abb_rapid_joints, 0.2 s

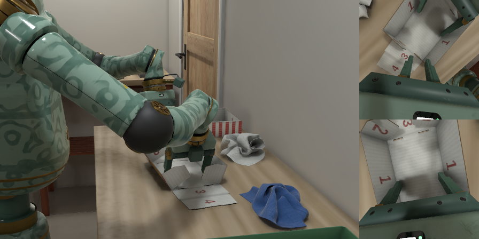R joints 56 26 -74 89 94 -79 -15, 445 -31 17, -3 42 -91, 100 7 0, 94. L joints 52 36 -63 115 94 -103 41, 405 93 88, 8 -28 -96, -86 -51 8, 31. Torso joints 390. Base. Camera 144 -1097 443, 25 94 -25, 97 -25 1
T_ROB_R: MoveAbsJ [56.2,25.8,-73.5,89.3,93.6,-79.3,-15.5], vmax, fine, tool0;
T_ROB_R: g_MoveTo 94.1;
T_ROB_L: MoveAbsJ [52.4,36.0,-62.9,114.8,93.5,-103.3,41.0], vmax, fine, tool0;
T_ROB_L: g_MoveTo 30.7;
Set_torso [390.3];
Set_base [0.0,0.0,0.0];

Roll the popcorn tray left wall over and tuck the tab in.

T_ROB_R: MoveAbsJ [55.8,25.3,-73.7,88.3,93.2,-78.9,-16.0], vmax, fine, tool0;
T_ROB_R: g_MoveTo 94.4;
T_ROB_L: MoveAbsJ [55.2,38.5,-64.6,113.3,95.9,-106.4,61.4], vmax, fine, tool0;
T_ROB_L: g_MoveTo 35.7;
Set_torso [389.3];
Set_base [0.0,0.1,0.0];
